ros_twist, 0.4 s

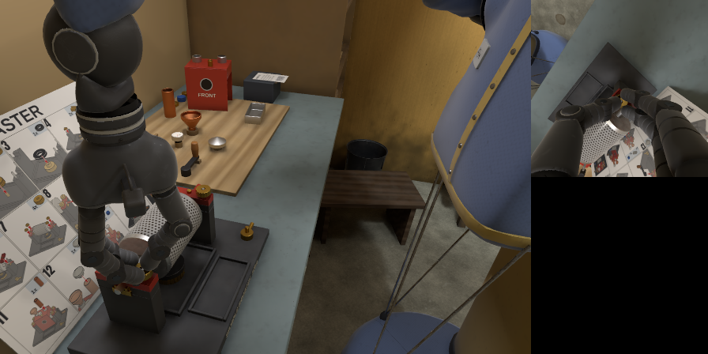R 620 376 952, 1 0 -100, 84 55 0, 0, tips 0 -8 173, 15 11 177, -15 14 177. Camera 420 673 1293, 13 -83 -55, -98 -18 3

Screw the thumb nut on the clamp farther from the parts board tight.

twist: {linear: {x: 0.001, y: -0.001, z: 0.018}, angular: {x: -0.01, y: 0.00, z: 0.58}}
gripper: {position: 0.003}
thumb: {thumb_x: 0.000, thumb_y: -0.076, thumb_z: 0.036}
index: {index_x: 0.000, index_y: 0.062, index_z: 0.025}
middle: {middle_x: 0.000, middle_y: 0.057, middle_z: 0.025}
